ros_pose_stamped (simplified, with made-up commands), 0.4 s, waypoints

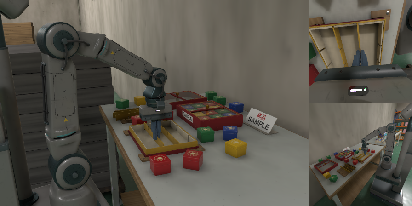R 391 38 40, 0 0 -100, -98 19 0, 2. Base. Camera -89 -847 453, 46 85 -27, 88 -48 -3
pose: {position: {x: 0.3911, y: 0.0384, z: 0.0399}, orientation: {x: -0.636, y: 0.771, z: -0.002, w: 0.001}}
gripper: {position: 0.0019}
base: {forward: 0.0000, left: 0.0000, turn_left: 0.000}

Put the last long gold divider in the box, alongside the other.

pose: {position: {x: 0.3910, y: 0.0385, z: 0.0279}, orientation: {x: -0.636, y: 0.771, z: -0.002, w: 0.001}}
gripper: {position: 0.0000}
